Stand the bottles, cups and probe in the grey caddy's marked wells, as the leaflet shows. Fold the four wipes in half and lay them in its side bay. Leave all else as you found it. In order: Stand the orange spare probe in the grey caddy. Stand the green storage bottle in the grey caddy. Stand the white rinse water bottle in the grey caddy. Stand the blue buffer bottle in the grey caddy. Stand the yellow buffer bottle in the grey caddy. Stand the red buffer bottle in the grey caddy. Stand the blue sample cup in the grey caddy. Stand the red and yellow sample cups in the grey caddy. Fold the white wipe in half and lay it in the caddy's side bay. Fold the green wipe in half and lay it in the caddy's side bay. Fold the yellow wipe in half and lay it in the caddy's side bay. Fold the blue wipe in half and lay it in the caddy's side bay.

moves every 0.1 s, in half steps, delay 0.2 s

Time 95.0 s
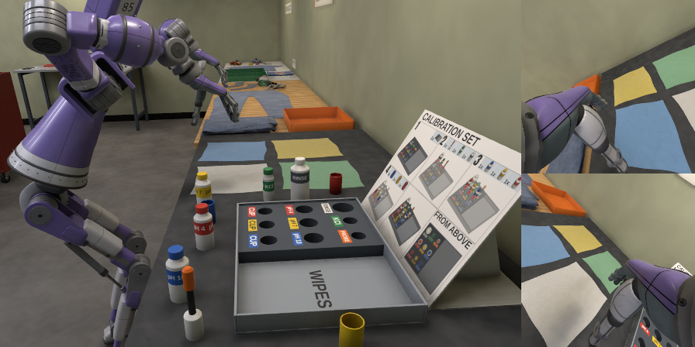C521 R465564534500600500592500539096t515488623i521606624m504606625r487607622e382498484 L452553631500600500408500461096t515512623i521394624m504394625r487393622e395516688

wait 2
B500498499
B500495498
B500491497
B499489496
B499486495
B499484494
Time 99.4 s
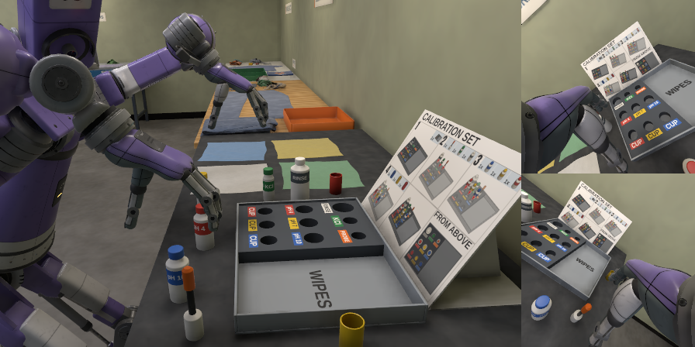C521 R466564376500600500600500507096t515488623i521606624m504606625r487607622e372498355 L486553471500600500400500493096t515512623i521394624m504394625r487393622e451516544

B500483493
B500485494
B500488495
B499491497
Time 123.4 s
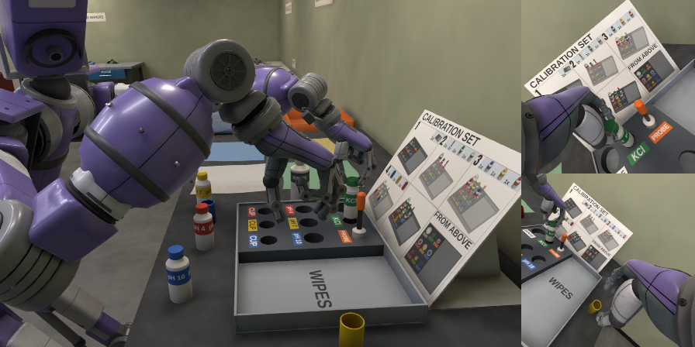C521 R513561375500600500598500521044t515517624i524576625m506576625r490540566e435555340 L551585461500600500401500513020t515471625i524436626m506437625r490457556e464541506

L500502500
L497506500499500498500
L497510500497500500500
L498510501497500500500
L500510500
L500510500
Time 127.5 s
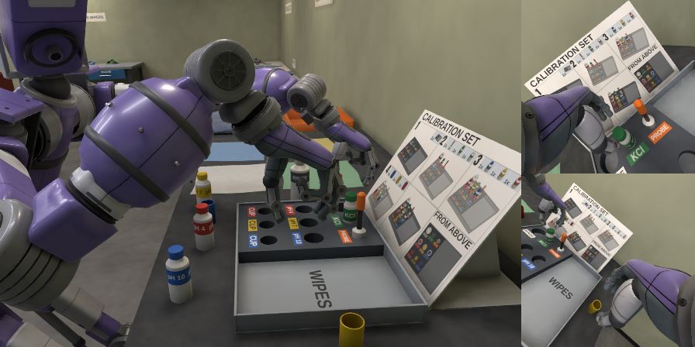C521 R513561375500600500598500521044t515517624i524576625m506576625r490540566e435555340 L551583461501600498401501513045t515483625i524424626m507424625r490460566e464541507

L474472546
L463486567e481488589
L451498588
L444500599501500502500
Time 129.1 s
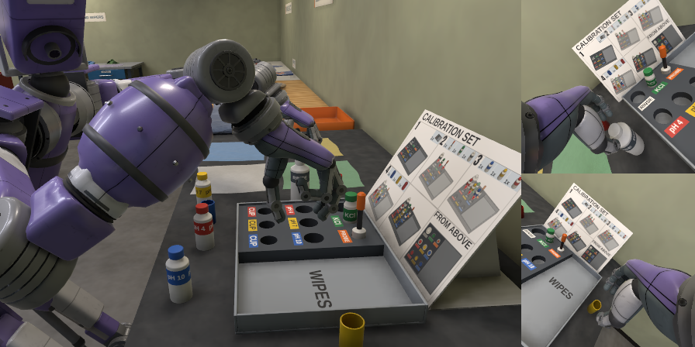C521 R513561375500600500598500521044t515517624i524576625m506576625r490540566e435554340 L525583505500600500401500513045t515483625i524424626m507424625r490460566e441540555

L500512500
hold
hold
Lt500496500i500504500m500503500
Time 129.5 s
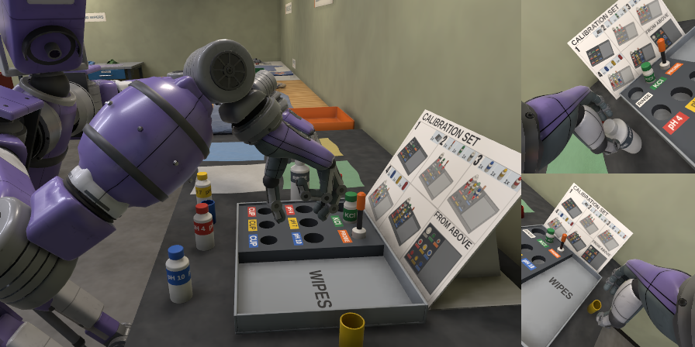C521 R513561375500600500598500521044t515517624i524576625m506576625r490540566e435554340 L525587505500600500401500513045t515483625i524424626m507424625r490460566e441543555

Lt500494500i500506500m500505500
Li500507500
Lt500495500i500507500m500505500
Lt500495500i500507500m500505500
Lt500495500i500507500m500505500
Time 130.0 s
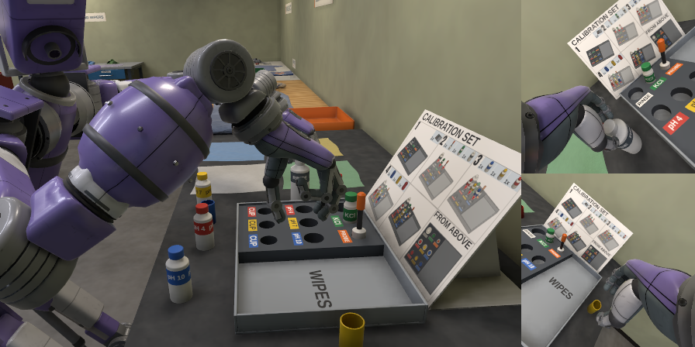C521 R513561375500600500598500521044t515517624i524576625m506576625r490540566e435554340 L525587505500600500401500513035t515478625i524429626m507428625r490460566e441543555

Lt500495500i500507500m500505500
Lt500494499i500501499m500505500
Lt500499499m500505500
Lt501497499i499505499m500501500
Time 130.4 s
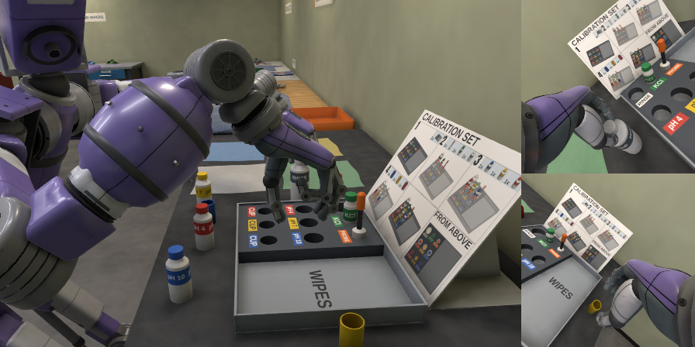C521 R513561375500600500598500521044t515517624i524576625m506576625r490540566e435554340 L525587505500600500401500513023t515474625i524436627m507435625r490460566e441543555

Lt501488497i499511498m499505498r500500499
Lt502478494i498514497m499508496r500500497
Lt503472491i498515495m499511495
Lt502480494i498511496m500507497r500500497
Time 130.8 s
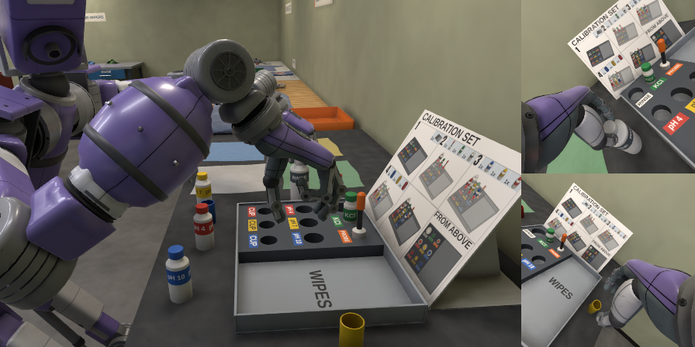C521 R513561375500600500598500521044t515517624i524576625m506576625r490540566e435554340 L525587505500600500401500513021t515473624i524438626m506436625r490460566e441543555

Lr500500497
hold
Li497512496r500500497
hold
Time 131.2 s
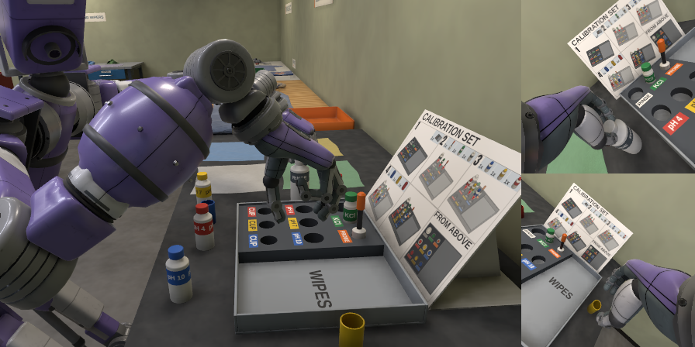C521 R513561375500600500598500521044t515517624i524576625m506576625r490540566e435554340 L525587505500600500401500513020t514472624i525438626m506436625r490460561e441543555

L500492500t503480494i497513496m500508497r500499497
L500484500
L500464500t503478493m500509496r500499498
L502450499t503476492i497515495m499510496r500499498
L504442495t503474491i497516494m499511495
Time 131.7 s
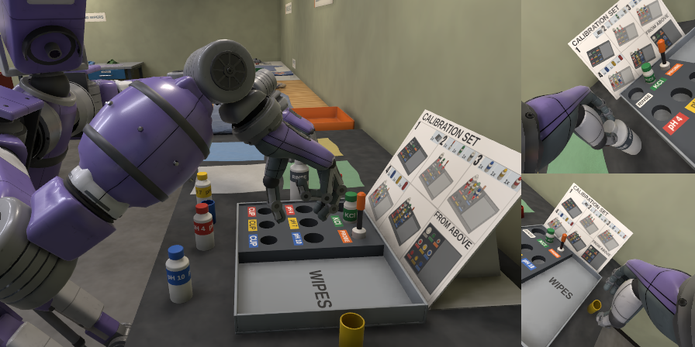C521 R513561375500600500598500521044t515517624i524576625m506576625r490540566e435554340 L525586505500600500401500513020t514472624i524438626m506436625r490459558e441542555

L508444491r500499499
L520452480500502500500
L532462466500504500500r500499500
L542478452500506500500
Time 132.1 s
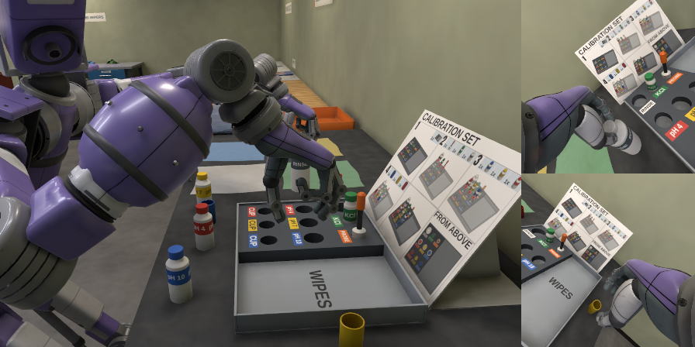C521 R513561375500600500598500521044t515517624i524576625m506576625r490540566e435554340 L526575504500600500401500513019t514472624i524438626m506437625r490458556e443538553

L548490444500506500500e542488442
L552498442500506500500e545486432
L553498444502504499500e541494430
L553498444502504499500e540496423
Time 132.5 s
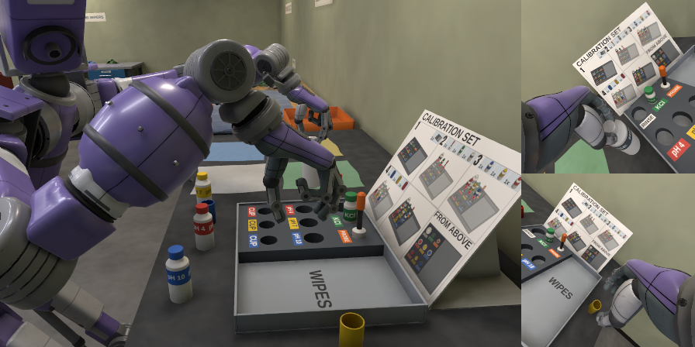C521 R513561375500600500598500521044t515517624i524576625m506576625r490540566e435554340 L532570497500600499401500516019t514472624i524438626m506437625r490457556e450536544

L548504444500506500500e534500425
L543500451
L531510465502504499500
L522516476
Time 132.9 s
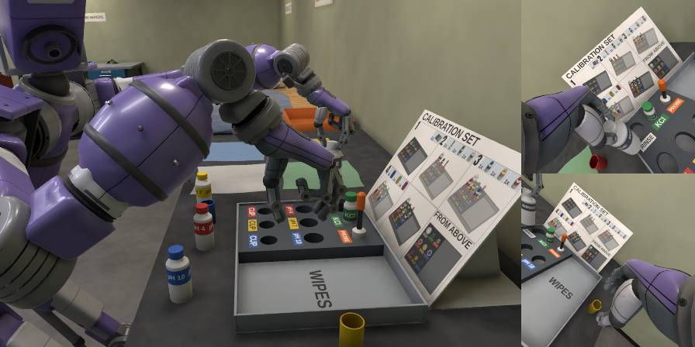C521 R513561375500600500598500521044t515517624i524576625m506576625r490540566e435554340 L543570486499600500402499520019t514472624i524438626m506437625r490457556e458534528

L515526487
L508526494
L502518499
L499510498499500498500
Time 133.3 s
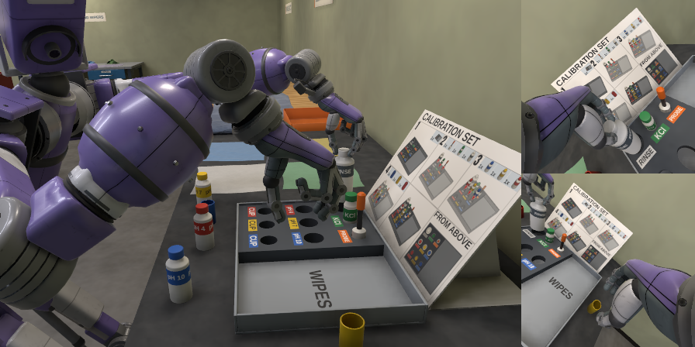C521 R513561375500600500598500521044t515517624i524576625m506576625r490540566e435554340 L549573479499600500403499522019t514472624i524438626m506437625r490457556e462536520

hold
hold
hold
hold
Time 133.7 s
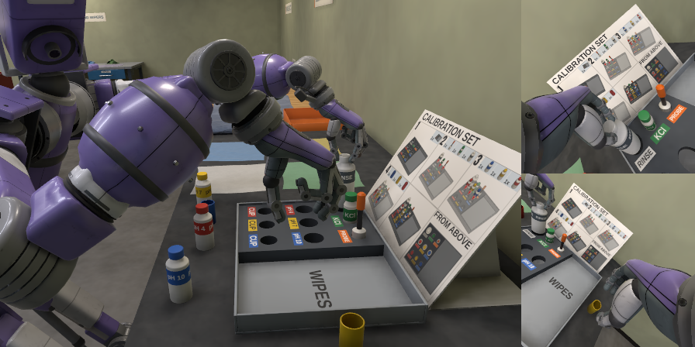C521 R513561375500600500598500521044t515517624i524576625m506576625r490540566e435554340 L550577478500600500402500522019t514472624i524438626m506437625r490457556e462538520

hold
hold
hold
hold
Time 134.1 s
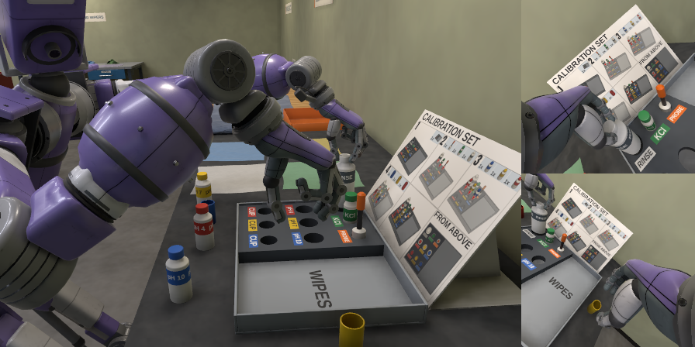C521 R513561375500600500598500521044t515517624i524576625m506576625r490540566e435554340 L550577478500600500402500522019t514472624i524438626m506437625r490457556e462538520

L501502502498500501500
L501506502497500502500
L501510502
L500510500498500501500
L500510500
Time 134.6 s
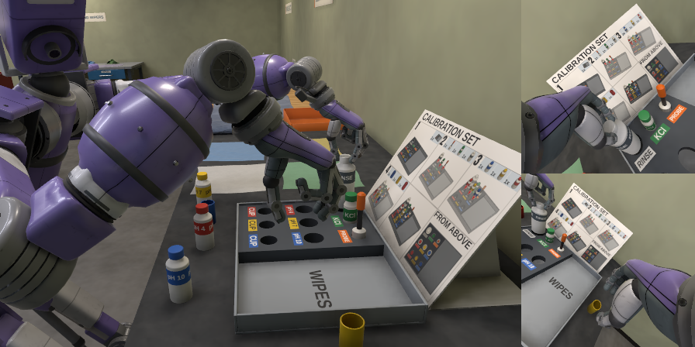C521 R513561375500600500598500521044t515517624i524576625m506576625r490540566e435554340 L550577478499600499402499522019t514472624i524438626m506437625r490457556e462538520

L500508500
L500510500
L499512498
L500516500
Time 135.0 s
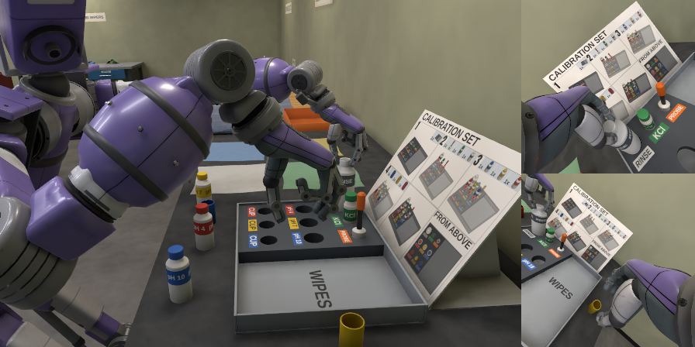C521 R513561375500600500598500521044t515517624i524576625m506576625r490540566e435554340 L550579478499600498402499522019t514472624i524438626m506437625r490457556e462539520

L500516500
L500518500
L499516498
L500512500
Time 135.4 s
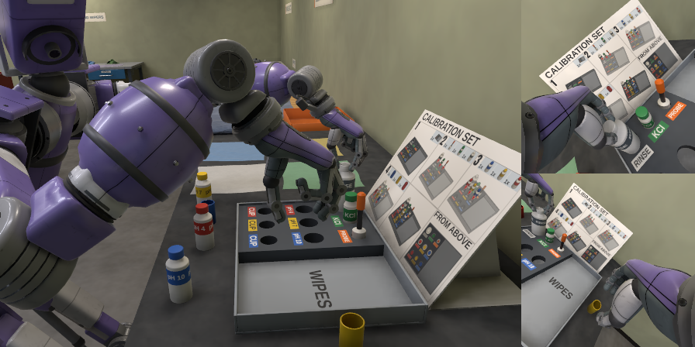C521 R513561375500600500598500521044t515517624i524576625m506576625r490540566e435554340 L551582478499600498402499522019t514472624i524438626m506437625r490457556e462541520

L498506501
L498504501
hold
hold
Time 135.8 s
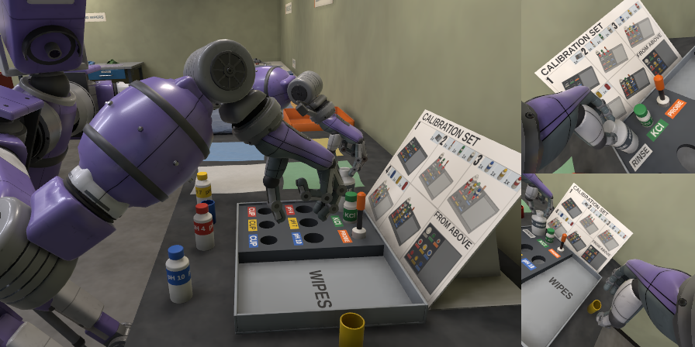C521 R513561375500600500598500521044t515517624i524576625m506576625r490540566e435554340 L550586478499600498402499522019t514472624i524438626m506437625r490457556e462542520

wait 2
L500502500t502486496i499508497m500505498
Lt501500500i500501500m500501500
Lt500501500i500499500m500499500
Lt500501500i499498500m500498500
Lt500501500i499498500m500498500
Lt500502500i500497500m500497500
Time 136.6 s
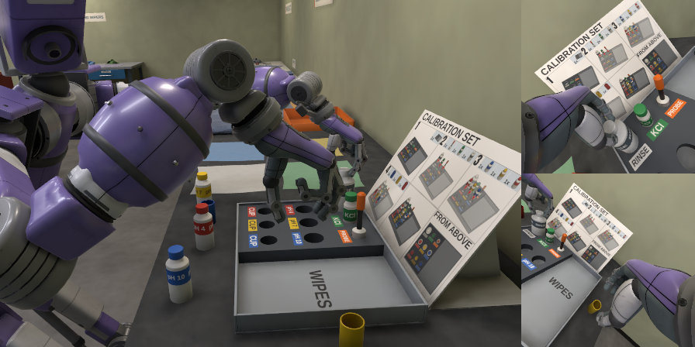C521 R513561375500600500598500521044t515517624i524576625m506576625r490540566e435554340 L550586478499600498402499522022t514474625i524437626m506436625r490457556e462543520

Lt500508500i500489499m500491500r500502504
Lt501510500i500487499m500488500r500501505
Lt501507499i500491499m500492500r500501505
Lt501503500r500501505
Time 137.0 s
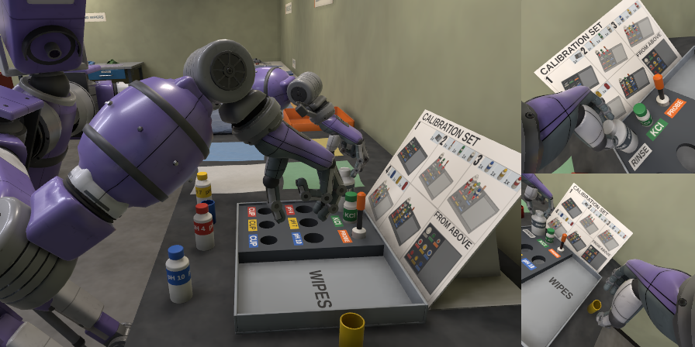C521 R513561375500600500598500521044t515517624i524576625m506576625r490540566e435554340 L550586478499600498402499522030t514476625i524432626m506431625r490457557e462543520

Lm501500500r500501505
Lr500501504
hold
hold
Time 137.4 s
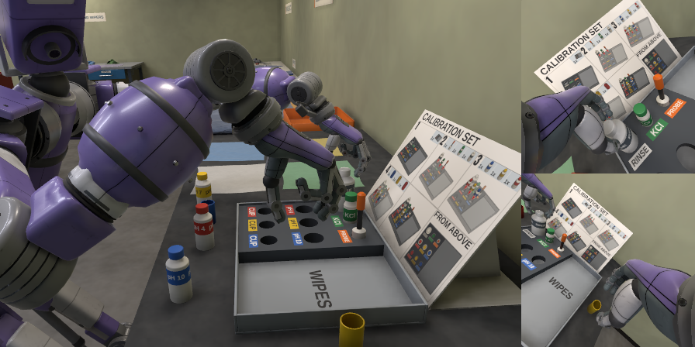C521 R513561375500600500598500521044t515517624i524576625m506576625r490540566e435554340 L550586478499600498402499522045t515483625i524423625m506423625r490459565e462543520

L500492500
L500482500
L500466500
L499456498
L490454490
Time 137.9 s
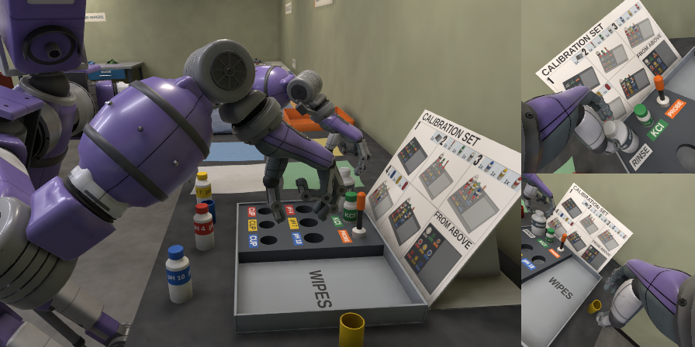C521 R513561375500600500598500521044t515517624i524576625m506576625r490540566e435554340 L550584478499600498402499522045t515483625i524423625m507423625r490460566e462542520

L477460479501502502500e494474509
L459476468e491480522
L444490457500504500500e490490530
L428498443500506500500e490494527
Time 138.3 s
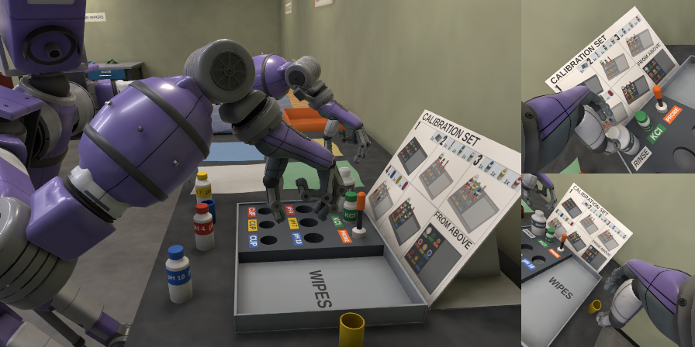C521 R513561375500600500598500521044t515517624i524576625m506576625r490540566e435554340 L548576476499600498403499523045t515483625i524423625m507423625r490460566e461538521

L417502435500506500500
L411500426500506500500
L411504429501506502500
L408500426501508502500e502490493
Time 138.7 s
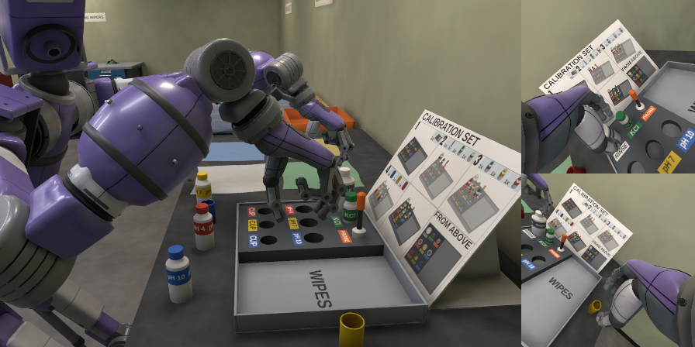C521 R513561375500600500598500521044t515517624i524576625m506576625r490540566e434553340 L535574465499600499403500526045t515483625i524423625m507423625r490460566e459536526

L411500426501508502500e503486488
L409500428500508503500
L408498426498506501500
L409500428500506500500
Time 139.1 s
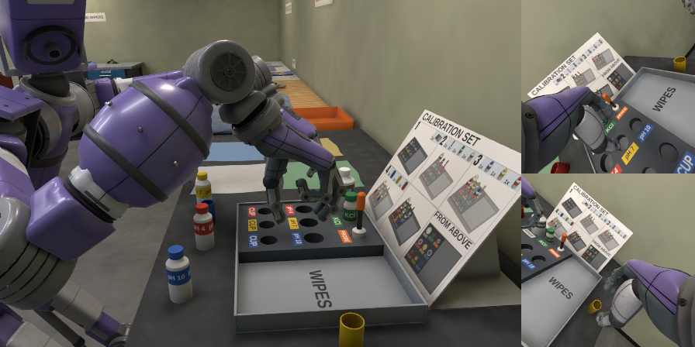C521 R513562375500600500598500521044t515517624i524576625m506576625r490540566e435554340 L516575451499600500405500530045t515483625i524423625m507423625r490460566e459534526

L411500426500506500500
L412500428501508502500e510484450
L408500426501508502500
L411500429500506500500
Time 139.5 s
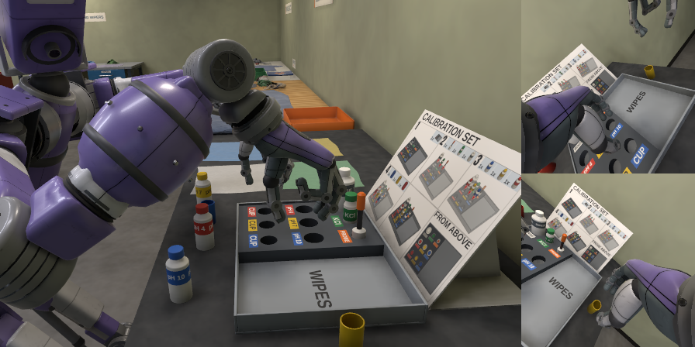C521 R513561375500600500598500521044t515517624i524576625m506576625r490540566e435554340 L498575436500600499406500534045t515483625i524423625m507423625r490460566e461533519

L408498426500506500500
L412498428500506500500
L419500433500506500500e500484423
L427502442500506500500e495486429
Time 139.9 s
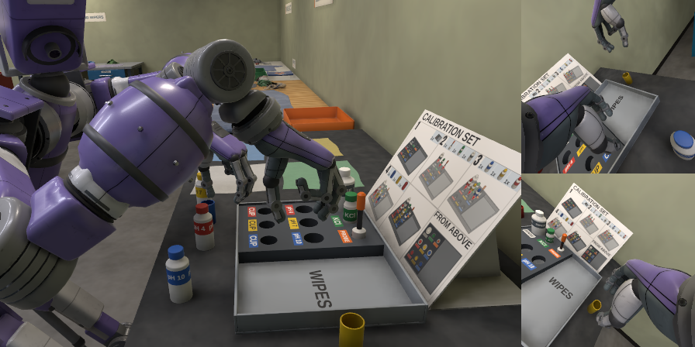C521 R513561375500600500598500521044t515517624i524576625m506576625r490540566e435554340 L479574420500600500408500539045t515483625i524423625m507423625r490460566e463530506

L440502452e492478442
L453508463500504500500e490470456
L469514475e491478467
L482524486501502502500
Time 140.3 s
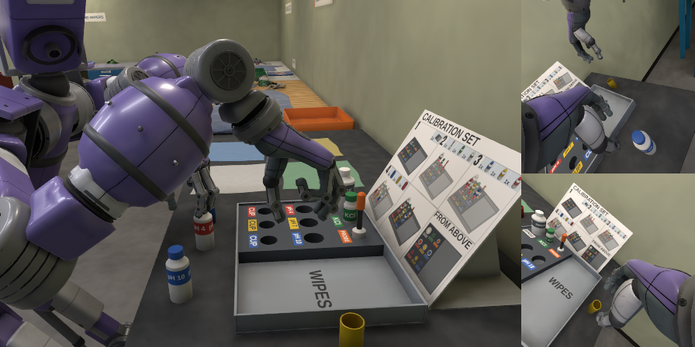C521 R513561375500600500598500521044t515517624i524576625m506576625r490540566e435554340 L464575408500600500409500542045t515483625i524423625m507423625r490460566e463527492

L491532492
L496538498e506532495
L498538501e505534496
L500538500
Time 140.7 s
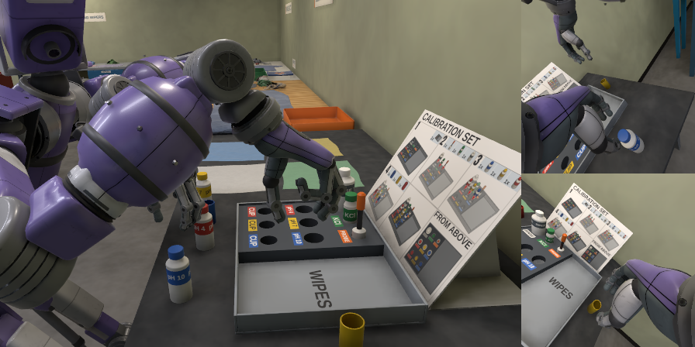C521 R513561375500600500598500521044t515517624i524576625m506576625r490540566e435554340 L460579404500600501410499543045t515483625i524423625m507423625r490460566e462526487

L500536500
L500536500e503532498
L500536500e503536498
L500530500e504538502
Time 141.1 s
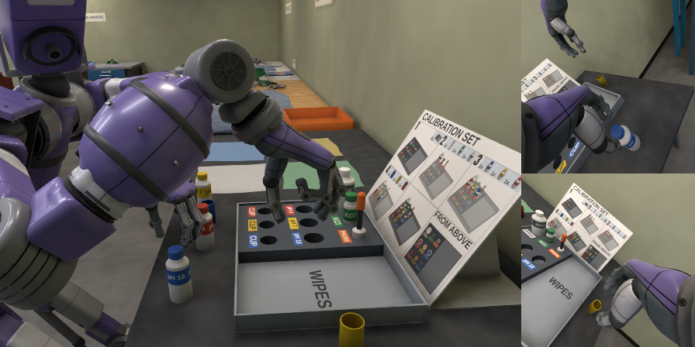C521 R513561375500600500598500521044t515517624i524576625m506576625r490540566e435554340 L459587404499600501410499543045t515483625i524423625m507423625r490460566e463532486

L500522500e502530499
L500510500e501524502
Le501522502
L501502502
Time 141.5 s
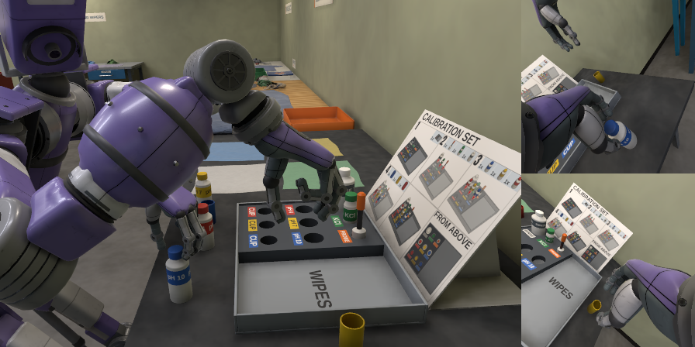C521 R513561375500600500598500521044t515517624i524576625m506576625r490540566e435554340 L459593404499600500410499543045t515483625i524423625m507423625r490460566e463539486

hold
hold
hold
L502500499t500496499i500502500m500502500
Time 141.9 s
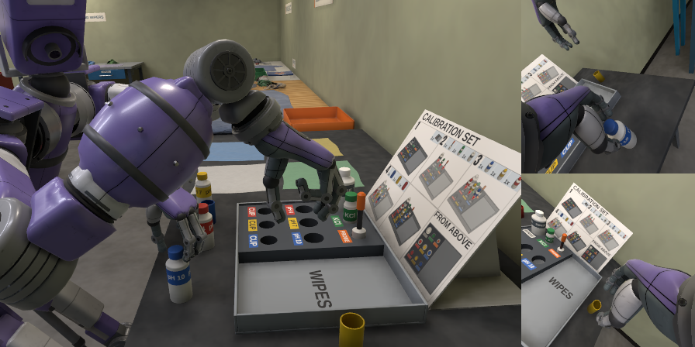C521 R513561375500600500598500521044t515517624i524576625m506576625r490540566e435554340 L459593405499600500410499543045t515483625i524423625m507423625r490460566e464542486

Lt500494499i500504500m500505500
L502500499t500495500
Lt500497500i500504500m500505500
Lt500497500i500504500m500505500
Lt500497500m500505500
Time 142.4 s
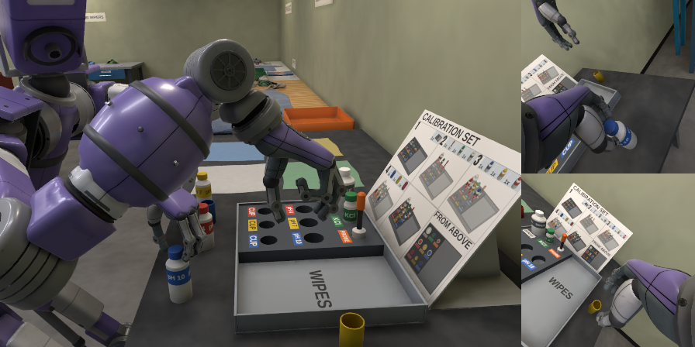C521 R513561375500600500598500521044t515517624i524576625m506576625r490540566e435554340 L460594404499600501410499543037t515479624i524426625m507427625r490460566e464542486

Lt500497500i500504500m500505500
Lt500497500i500503500m500505500
Lt500497500i500504500m500505500
Lt500497500i500504500m500505500
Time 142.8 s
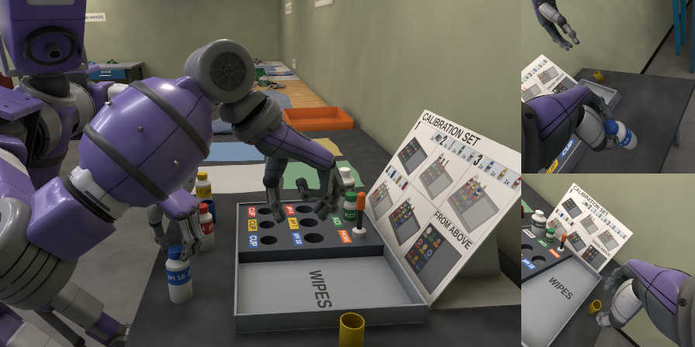C521 R513561375500600500598500521044t515517624i524576625m506576625r490540566e435554340 L460593404499600500410499543028t515475624i524431625m507433625r490460566e464542486

Lt500501500m499500500
Li500504500
Li500504500
Lt500498500i500499500m500501500
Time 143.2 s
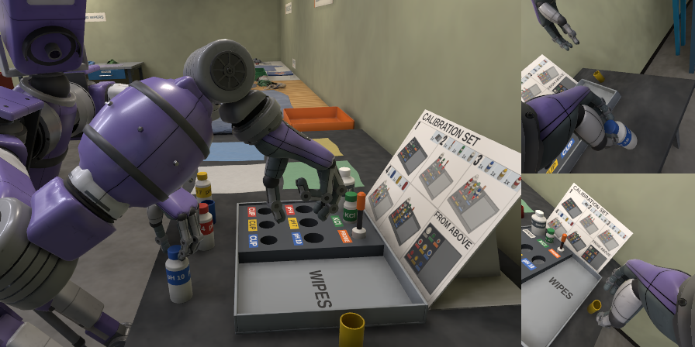C521 R513561375500600500598500521044t515517624i524576625m506576625r490540566e435554340 L460593404500600500410499543024t515474624i524435625m507436626r490460566e464542486

Lt500492499i499501500m500504499r500500499
Lt501489498i499502499m500505498r500500497
L500498500t501489498i499505499m500506498
L500492500t501489497i499507498m500506497r500500497
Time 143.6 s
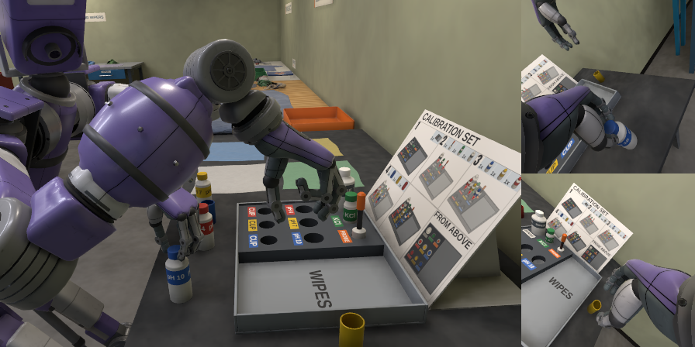C521 R513561375500600500598500521044t515517624i524576625m506576625r490540566e435554340 L460593404499600500410499543023t515474624i524435625m506436625r490460566e464542486

L500482500t501488497m500507498r500500497
L500464500t501486496i499508497m500508497
L500450500r500500497
L507442502t501484496i499509498m500508497r500499497e498462504
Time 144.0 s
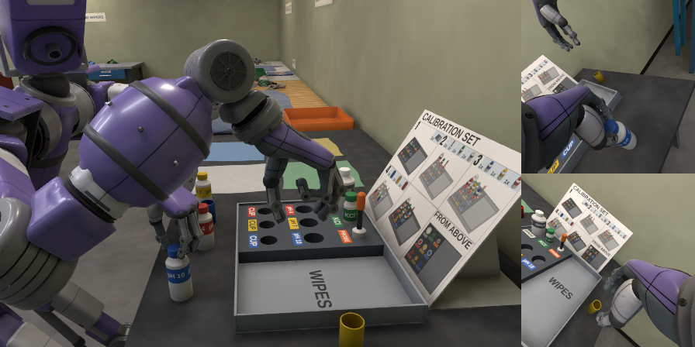C521 R513561375500600500598500521044t515517624i524576625m506576625r490540566e435554340 L460592404499600500410499543021t515472624i524436625m506437625r490460562e464541486

L516444508t501482495i498509498m500509497e498452514
L530452517500498500500t502480494i498510497m500510496r500499498e499448528
L546468526500496500500r500499498e500462537
L566484536500492500500
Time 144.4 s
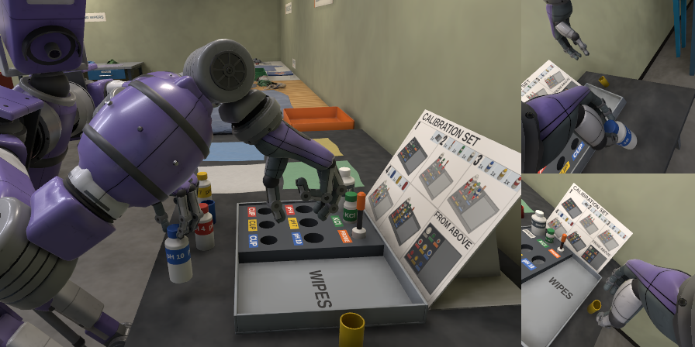C521 R513561375500600500598500521044t515517624i524576625m506576625r490540566e435554340 L461581405500600501410499543020t515472624i524437625m506438625r490459558e463534488

L582494544500492500500
L588498549500492500500
L590500551499490498500
L591500550499490498500
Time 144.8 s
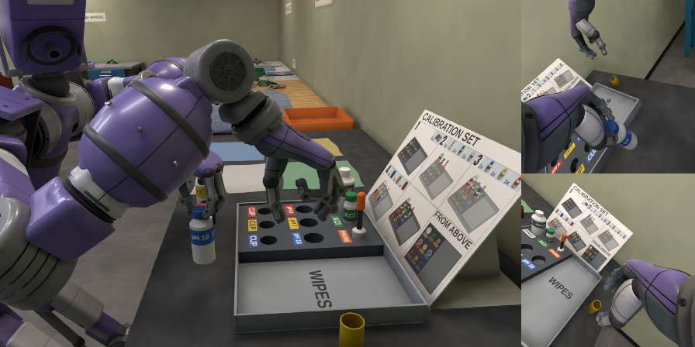C521 R513561375500600500598500521044t515517624i524576625m506576625r490540566e435554340 L474577412500600500408499539020t515472624i524437625m507438625r490458556e464530497

L591500550499492498500
L591500550500492500500
L592500551500490500500
L591498550499490498500
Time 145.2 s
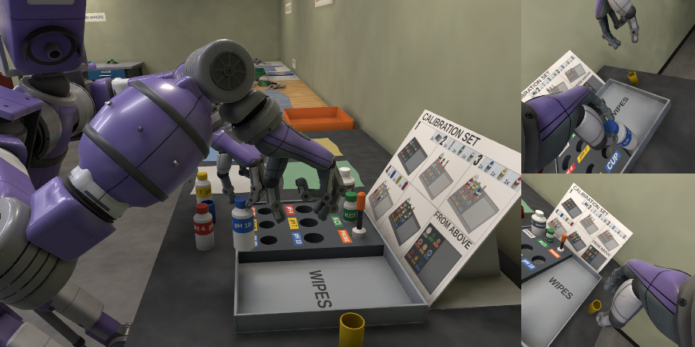C521 R513561375500600500598500521044t515517624i524576625m506576625r490540566e435554340 L492577422500600500406500534020t515472624i524437625m507438625r490458556e464533506

L591498550499490498500
L586500549499492498500
L576500543500492500500
L562502534500494497500e500496500
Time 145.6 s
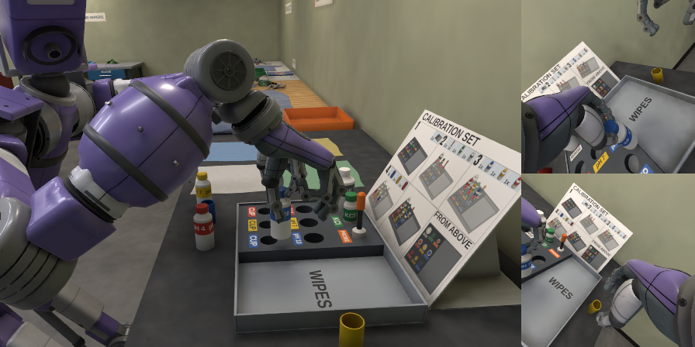C521 R513561375500600500598500521044t515517624i524576625m506576625r490540566e435554340 L508577431500600500404500528020t515472624i524437625m507438625r490458556e463535511

L547506523500494497500e500498497
L532516516
L518526511
L509524506
